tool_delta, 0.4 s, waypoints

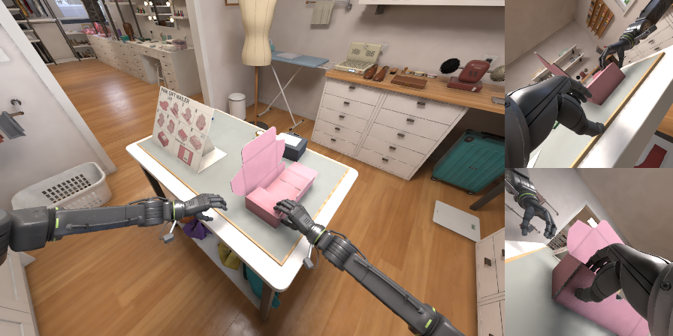R 95 539 351, -53 60 60, -41 -80 45, 42, tips 12 12 104, 18 67 105, 3 66 105, -10 67 102, -23 68 92. L -120 540 357, 53 81 23, -75 58 -31, 52, tips 13 -7 105, 18 -72 106, 3 -72 106, -10 -72 102, -23 -74 91. Base. Head 0 43. Camera 1404, 0 68 74, 100 0 0

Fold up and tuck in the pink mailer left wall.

R500499502500500500496t501500500i500496500m501497500r500500500l500500500 L559475494499488483501t500500500i500500500m500501500r500500500l500500500 B500500500
